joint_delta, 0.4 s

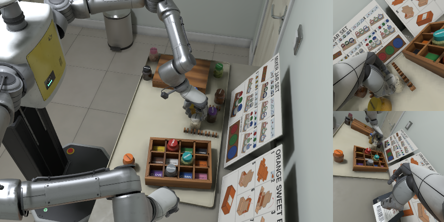R joints 73 90 -75 98 124 -52 -41, 614 -443 194, -1 0 -100, 57 82 -1, 32, tips 13 17 134, 16 84 135, 7 47 80, -11 44 72. L joints 85 41 -90 92 -129 54 -104, 677 40 67, 6 -1 -100, -98 19 -7, 19, tips 14 -25 134, 16 -74 135, 7 -47 80, -11 -43 71. Torso joints 750. Base. Camera 694 -827 1099, -11 64 -76, 99 16 0

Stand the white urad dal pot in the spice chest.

R500501500501500500500499t500500500i500500500m500500499r500500500 L518507506511521513493483t501484496i502516496m500500496r500500497 B500500500
